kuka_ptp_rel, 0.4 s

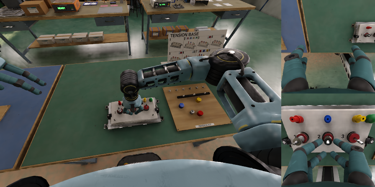R joints 89 19 -101 108 -95 80 -1, 370 -2 78, 0 0 -100, 1 -100 0, 25, tips 19 -21 131, 19 21 131, -19 12 129, -19 -12 129. L joints 106 80 -77 113 -75 115 -53, 378 362 310, 0 0 -100, 0 -100 0, 112, tips 19 66 131, 19 -66 131, -19 -66 131, -19 66 131. Torso joints 689. Base. Camera 125 -8 570, 57 -8 -82, -13 -99 0

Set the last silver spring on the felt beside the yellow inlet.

R: PTP_REL {A1 2.85, A2 1.06, A3 3.04, A4 1.51, A5 3.72, A6 3.00, A7 0.10}
R: GRIP(27.4)
R: SET_middle({middle_x 0.0, middle_y 6.3, middle_z 1.8})
R: SET_ring({ring_x 0.0, ring_y -6.1, ring_z 1.9})
